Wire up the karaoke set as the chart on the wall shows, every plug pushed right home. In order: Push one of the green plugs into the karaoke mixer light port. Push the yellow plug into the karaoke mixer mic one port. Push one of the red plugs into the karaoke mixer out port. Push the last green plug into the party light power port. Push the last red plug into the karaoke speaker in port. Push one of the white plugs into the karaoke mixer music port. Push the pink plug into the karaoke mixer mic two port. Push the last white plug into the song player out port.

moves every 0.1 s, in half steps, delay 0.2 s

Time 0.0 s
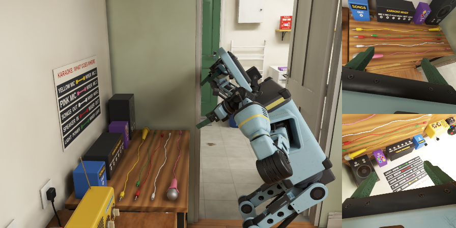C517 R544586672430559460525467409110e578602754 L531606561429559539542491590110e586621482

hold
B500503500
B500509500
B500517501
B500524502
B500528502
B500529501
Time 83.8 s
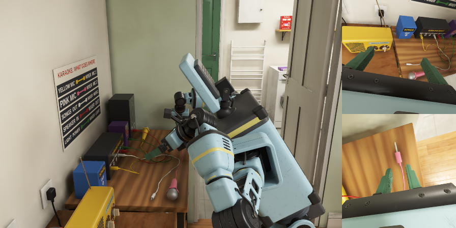C517 R511666714503594535600500492032e587614696 L483606488429559538541491591110e539621409

R500518517
R500534530
R502548531501498498500
R503554522
R500546513
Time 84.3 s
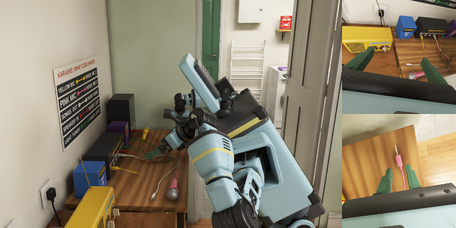C517 R511670718503594535600500492032e587614696 L483606488429559538541491591110e539621409

R498536506
R499524502
R500516500
hold
hold
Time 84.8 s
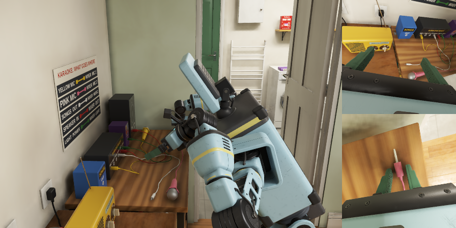C517 R512681721503594535600499493032e585615696 L483606488429559538541491591110e539621409

R501506498498500499468
hold
hold
hold
hold
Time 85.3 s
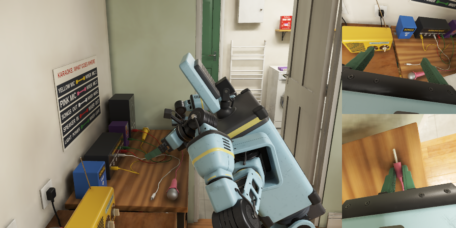C517 R512682721504594535600499492015e585615696 L483606488429559538541491591110e539621409

hold
R495486496
R493468490500498503500
R490448467500488503500
R483442442500476500500
R476450422501470498500
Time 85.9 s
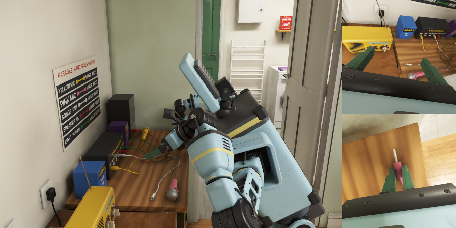C517 R511679720503594535600500493015e586614696 L483606488429559538541491591110e539621409

R469464409500468500500
R464474405498466499500
R463480402498466499500
R463484402500466500500
R461486403500466500500
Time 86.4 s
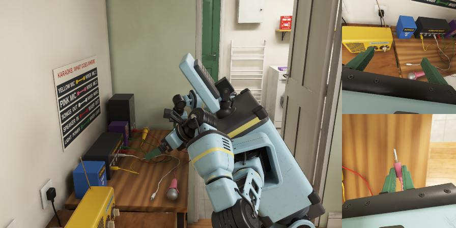C517 R504667699493594534598500521015e583615696 L483606488429559538541491591110e539621409

R458490403500466500500
R458494403500466500500
R458494403500466500500e420524493
R455494404500466500500e414522485
R453494402500466500500
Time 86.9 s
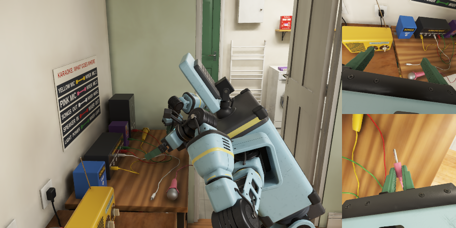C517 R492663672482594531586500551015e566623697 L483606488429559538541491591110e539621409

R453500402498466499500
R451500406500466500500
R450500407499466502500
R448500406499466502500
R447502408500466500500
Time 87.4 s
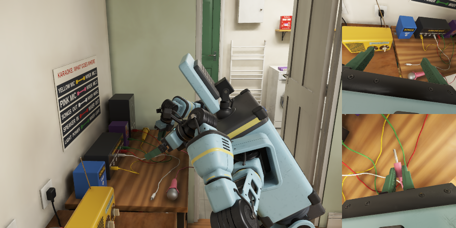C517 R479662646474594523565499576015e542629690 L483605488429559538541491591110e538621409

R444504408500466500500e425510446
R442504411499464502500e434504445
R438504413499464502500e438504443
R435506416499466502500e442504441
R432506424499468502500
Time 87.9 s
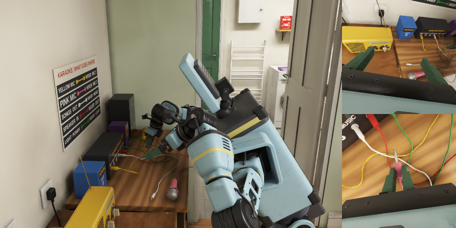C517 R464663620468594513536499593015e520633676 L483606488429559538541491591110e539621409

R433506432500470500500
R441506448499478502500
R454506465499488502500
R474504485
hold
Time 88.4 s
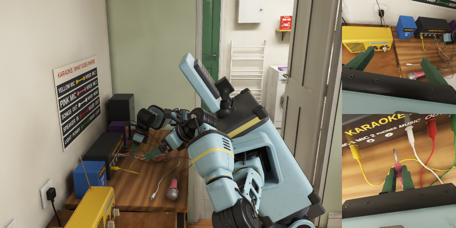C517 R446665601466594503509500600015e506634661 L483606488429559538541491591110e539621408

hold
R502500501500500500500
R500502497
R499510484500498500500
R498520469
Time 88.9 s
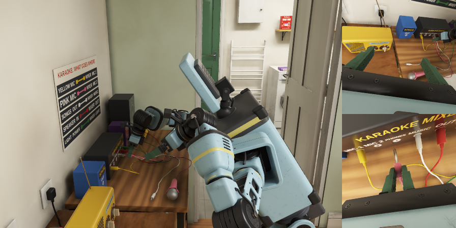C517 R443665599465594502507500600015e505634658 L483606488429559538541491591110e539621408

R494526461
R492526461
R486520472
R480512483
R483506492
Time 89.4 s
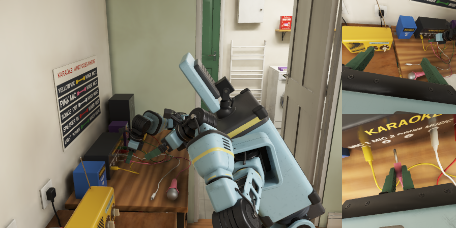C517 R441670591465594502506500600015e502637652 L483606488429559538541491591110e539621408

R487502498
R490498500
R490498500
R490500500
R489500502
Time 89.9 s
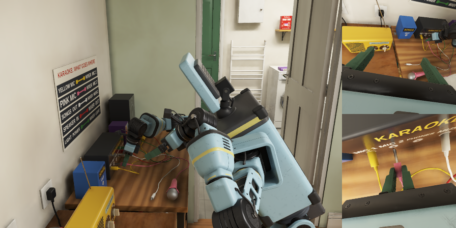C517 R437672589465594502506500600015e500637649 L483606488429559538541491591110e539621408

R489500502e497490498
R483500502
hold
hold
hold
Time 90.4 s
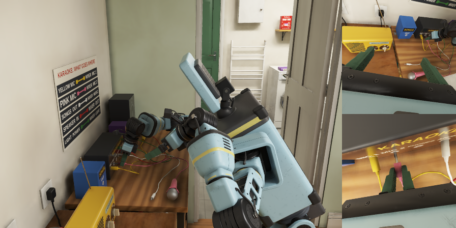C517 R434672589465594502506500600015e499636648 L483606488429559538541491591110e539621408

R492500501
R483500500
R477500500
R477498500
R472498501
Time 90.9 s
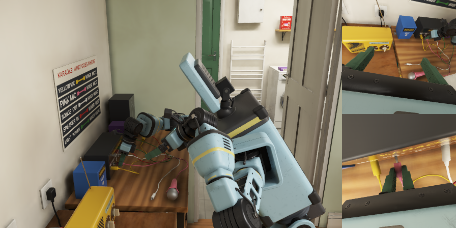C517 R432672589466594502506500600015e499635647 L483605488429559538541491591110e539621408

R469500502
R469500502
R469500502
hold
R472500501
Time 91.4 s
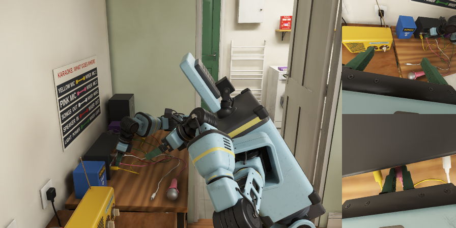C517 R429672589468595502506499600015e497635644 L484605488429559538541491591110e539621408

hold
hold
R484500501
R494500501
R500500500
R503500500
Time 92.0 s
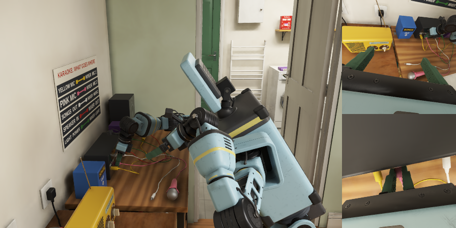C517 R429672589468595503506499600015e497635643 L484605488429559538541491591110e539621408

hold
hold
R500500497
R498500499499500502517
hold
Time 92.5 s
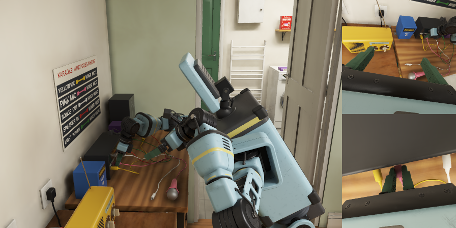C517 R429672589466594502506500600015e498635645 L483606488429559538541491591110e539621408

R497500500
R498500499502500501500
R501496498502498501490
R512476497
R522458494500494500500
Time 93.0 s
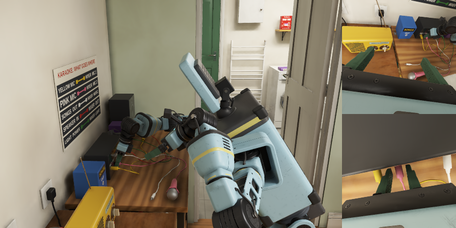C517 R429672589465594502506500600031e498635645 L483606488429559538541491591110e539621408

R531458486500482500500
R537468480500472503500
R541478476500466503500e507490520
R542484471499464502500
R542488467499464502500
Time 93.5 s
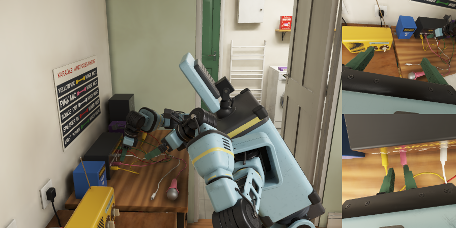C517 R436663585464593497490500599022e498633647 L483606488429559538541491591110e539621408

R541492466500464500500
R541494466500466500500
R542496464499466502500
R539498464500464503500
R538498463499464502500
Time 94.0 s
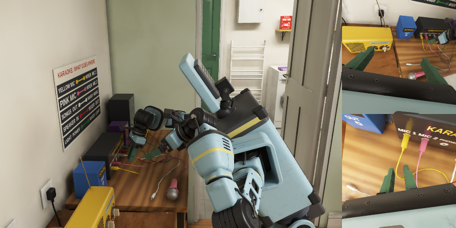C517 R448660576467593484457500590022e500632650 L483606488429559538541491591110e539621409

R539500462499466502500
R539502462499466502500
R539502462499464502500e498500496
R538502463499464502500
R538504463499466502500
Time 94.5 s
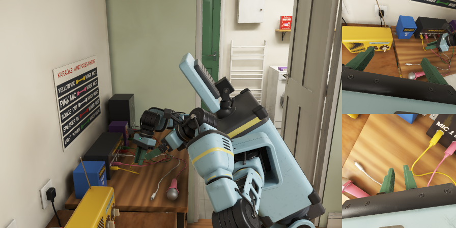C517 R458660565472592473429500571022e499634649 L483606488429559538541491591110e539621409

R536506462497466500500
R536506459497464500500
R536506459497464500500
R533508460499466502500
R531510458499466502500
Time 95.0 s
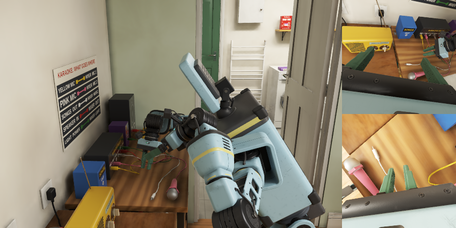C517 R469661555482591463410500543022e498636646 L483606488429559538541491591110e539621409

R530512460497466500500
R526512462497470500500
R519514464500478500500
R513516470500486500500
R506512482
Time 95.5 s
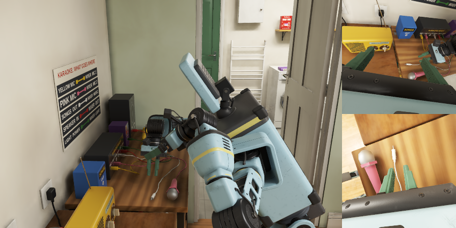C517 R477664544494591458401500514022e496639639 L483606488429559538541491591110e539621409

R501504496500498500500
hold
hold
R500516480500512500500
R500536463498524499500
R500550463498524499500
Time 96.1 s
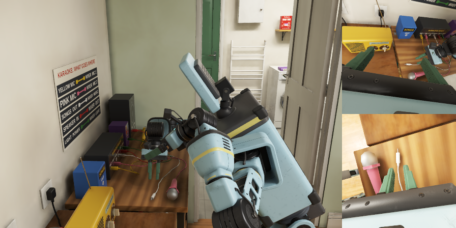C517 R478666541496591458400500509022e495640635 L483606488429559538541491591110e539621409

R498554473500520500500e502522481
R496548485500512500500
R498538493
R500526497
R500518500
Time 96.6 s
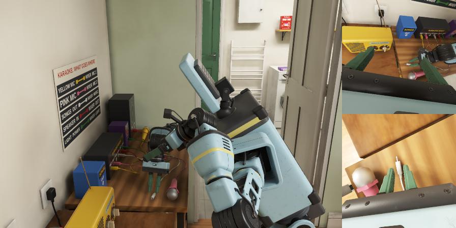C517 R477678533489591459404500527022e496646630 L483606488429559538541491591110e539621409

hold
hold
R500506500500500500478
hold
hold
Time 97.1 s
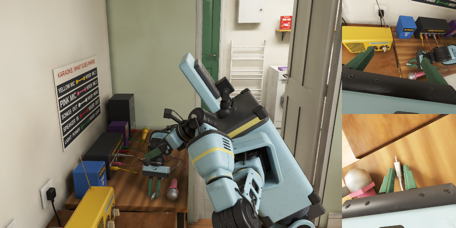C517 R477682532488590458404500527021e496648630 L483605488429559538541491591110e539621409

hold
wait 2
R503488500
R502470501501502498500
R498458503501512498500
R496456505500522500500
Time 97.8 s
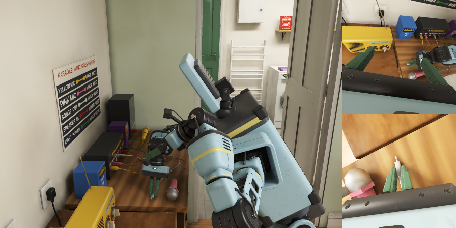C517 R477681532488590458404500527011e496647630 L483606488429559538541491591110e539621409

R491456508500530500500
R484458511500534500500
R478462513500534500500
R471468516500534500500
R467474518500536500500
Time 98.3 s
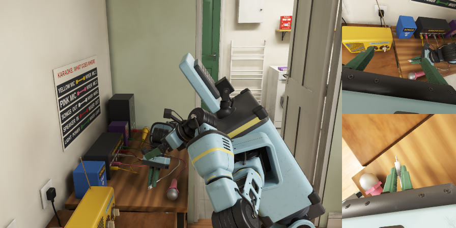C517 R475669534480590462412500547011e494642629 L483606488429559538541491591110e539621409

R464480518500536500500e496478499
R461486518500534500500
R457490520500534500500
R458494519500534500500
R457496518500534500500
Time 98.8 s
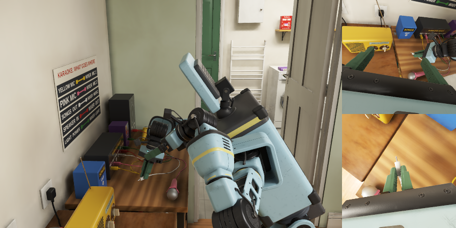C517 R466663539468590471433500574011e493636628 L483606488429559538541491591110e539621409

R457500518500536500500
R458500516500536500500
R458502516500534500500
R456504515500534500500
R456506515500534500500
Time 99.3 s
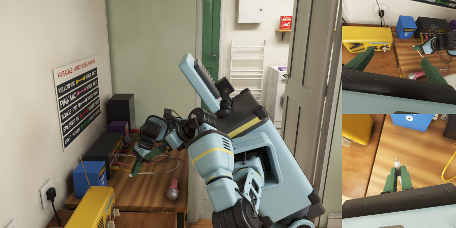C517 R454662544460590483461500592011e492635625 L483606488429559538541491591110e539621408

R456504515500534500500
R459504514500534500500
R462506511500530500500
R464506511500524500500e498490483
R471506508500516500500
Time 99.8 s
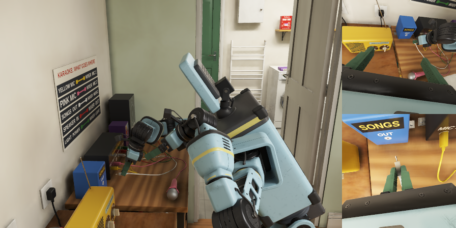C517 R442663548457590497493500600011e491634620 L483606488429559538541491591110e539621409

R484502505499508502500
hold
hold
hold
R499512484
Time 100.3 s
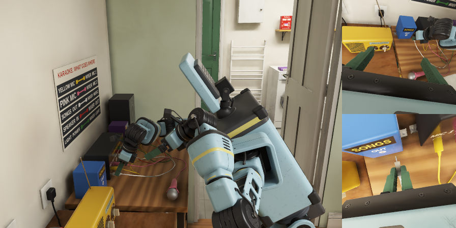C517 R436664550457590502506501600011e491632617 L483606488429559538541491591110e539621409

R497522470502500501500
R495528464
R491526466
R485520476
R482512487500500500500
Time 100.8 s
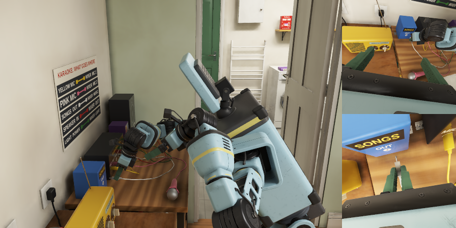C517 R435668545456590503506500600011e491634612 L483606488429559538541491591110e539621408

R485506494
R487502498
R488500499
R490498500
R490498500
